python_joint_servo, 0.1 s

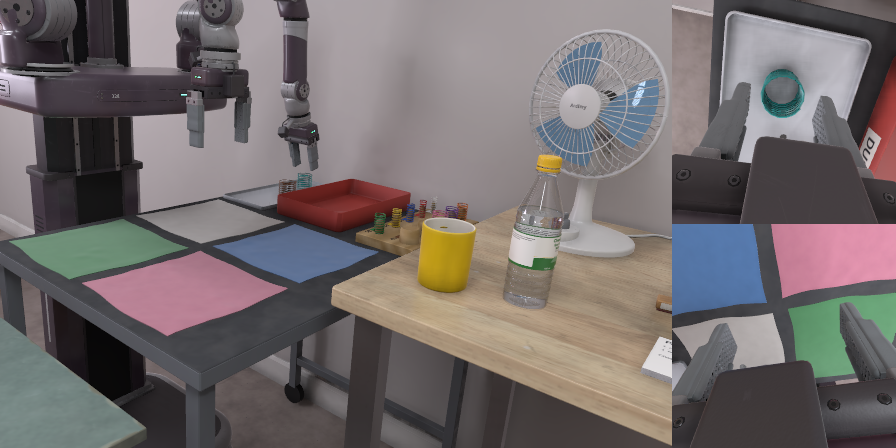R joints -31 19 22 112 0 28 31, 350 -12 245, 0 0 -100, 0 -100 0, 94. L joints 90 38 41 97 1 -12 0, 58 563 80, 0 27 -96, 100 1 0, 58. Torso joints 821. Base. Camera 1158 -701 421, -58 76 -30, 78 62 7
right.servo_j([-0.544, 0.334, 0.376, 1.949, 0.000, 0.484, 0.543])
right.gripper.move(0.094)
left.servo_j([1.575, 0.666, 0.722, 1.688, 0.010, -0.205, -0.009])
left.gripper.move(0.058)
torso.move(0.821)
base.move(0.000, 0.000, 0.000)

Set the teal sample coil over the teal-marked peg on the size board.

left.servo_j([1.574, 0.672, 0.723, 1.683, 0.010, -0.208, -0.008])
